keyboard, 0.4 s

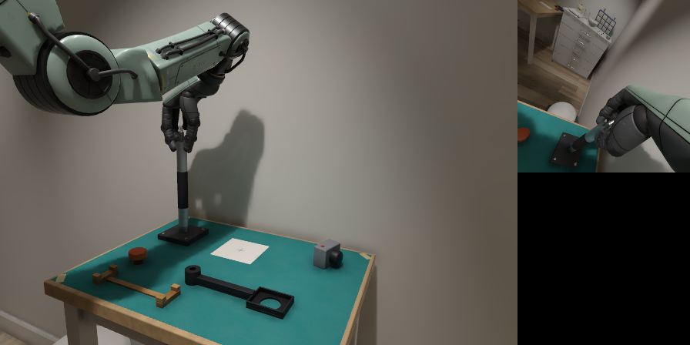R -174 116 797, 0 100 0, -78 0 62, 14, tips 19 41 148, 31 75 149, 7 73 149, -14 48 74. Camera 347, 1 22 98, 100 -3 0

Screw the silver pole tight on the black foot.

> a1 s1 e37 x14 thumb 1 1 0 index 0 -1 0 middle 0 -1 1 ring 0 1 -3
